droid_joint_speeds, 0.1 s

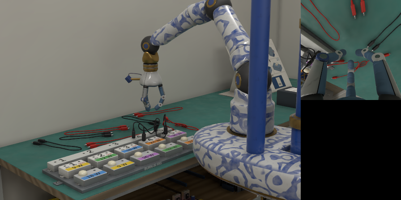R joints 31 46 40 89 -33 57 95, 574 -34 103, -1 1 -100, 24 -97 -1, 28, tips 0 -22 147, 19 11 146, -19 11 146. Torso joints 491. Base. Camera -800 1243 599, 71 -66 -24, -68 -73 -2

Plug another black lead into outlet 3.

[-0.07, 0.42, -0.22, -0.69, 0.03, 0.17, 0.02, 0.81, 0.000, 0.000, 0.000, 0.000, 0.000, 0.000, 0.000, 0.000, 0.000, -0.008, 0.000, 0.000, 0.00]
